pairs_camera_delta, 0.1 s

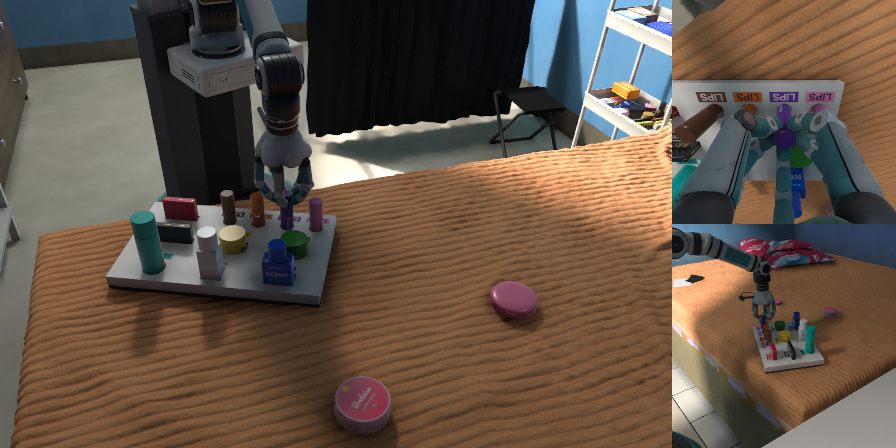R -100 -55 1170, -1 81 59, 48 52 -71, 19, tips 0 -17 145, 18 -4 145, 11 14 145, -11 13 145, -16 -5 144. Base. Camera 1398, 1 -81 -59

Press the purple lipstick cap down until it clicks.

position x=+1 y=+5 z=+4 grip=-1 thumb thumb_x=+0 thumb_y=+27 thumb_z=-19 index index_x=-37 index_y=+11 index_z=-31 middle middle_x=-23 middle_y=-31 middle_z=-32 ring ring_x=+23 ring_y=-31 ring_z=-32 little little_x=+35 little_y=+11 little_z=-31 | base forward=+0 left=+0 turn_left=+0.0
